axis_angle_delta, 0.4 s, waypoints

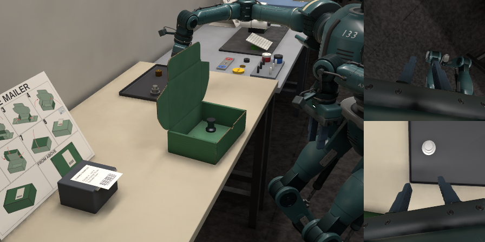R 544 -396 118, 23 -8 -97, -42 -91 -2, 55. L 333 276 143, 1 0 -100, -1 -100 0, 34. Base. Camera 973 1184 752, -25 -85 -46, -96 28 -1

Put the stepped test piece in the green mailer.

right position: 7.1 -5.4 -0.6; rotation: 0.09 0.24 0.97 3.6
left position: 0.0 0.0 0.0
base: 0.0 0.0 0.0
